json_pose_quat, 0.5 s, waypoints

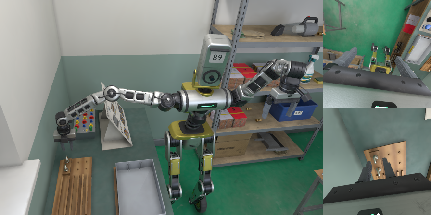R 54 -777 114, 0 0 -100, 0 100 0, 32. L 439 160 545, 0 0 -100, 0 -100 0, 110. Base. Camera 1147 -540 1109, -80 22 -56, 21 97 7
{"right": {"position": [0.054, -0.777, 0.114], "rotation": [0.000, 0.000, 1.000, 0.000], "gripper": 0.032}, "left": {"position": [0.439, 0.160, 0.545], "rotation": [0.000, -1.000, 0.000, 0.001], "gripper": 0.110}, "base": [0.000, 0.000, 0.000]}

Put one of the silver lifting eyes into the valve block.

{"right": {"position": [0.052, -0.777, 0.114], "rotation": [0.001, 0.000, 1.000, 0.000]}, "left": {"position": [0.437, 0.160, 0.546], "rotation": [0.000, -1.000, 0.000, 0.000]}, "base": [0.020, 0.000, 0.000]}
